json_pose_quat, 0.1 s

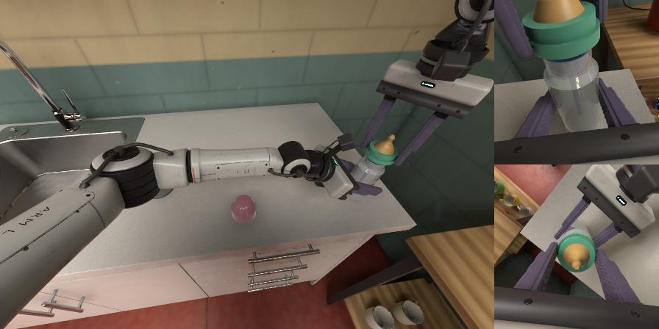R 458 -297 160, 0 0 -100, 74 67 0, 61. L 462 -316 47, 16 -88 -45, -98 -18 0, 59. Base. Camera 150 1 434, 69 1 -73, 1 -100 0
{"right": {"position": [0.458, -0.297, 0.160], "rotation": [0.000, -0.405, -0.914, 0.001], "gripper": 0.061}, "left": {"position": [0.462, -0.316, 0.047], "rotation": [0.335, 0.655, -0.546, 0.401], "gripper": 0.059}, "base": [0.000, 0.000, 0.000]}

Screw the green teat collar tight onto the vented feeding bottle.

{"right": {"position": [0.458, -0.297, 0.156], "gripper": 0.051}, "left": {"position": [0.461, -0.316, 0.047], "gripper": 0.048}}
